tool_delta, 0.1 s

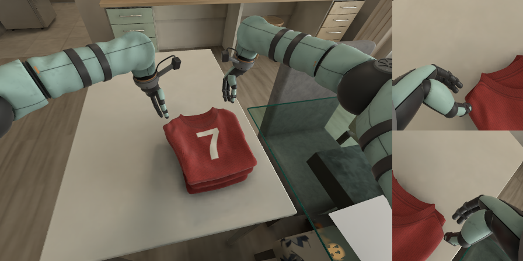R 125 393 464, 3 83 -55, -23 55 80, 28, tips 12 19 104, 18 60 106, 3 60 105. L -87 397 391, 36 82 -44, 37 -56 -74, 32, tips 12 -17 104, 18 -62 105, 4 -61 106. Base. Head -8 38. Camera 504, 2 77 63, 100 -3 0

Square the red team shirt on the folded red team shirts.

R510505505499508501501t500501500 L499500508501509497501t500500500 B500500500
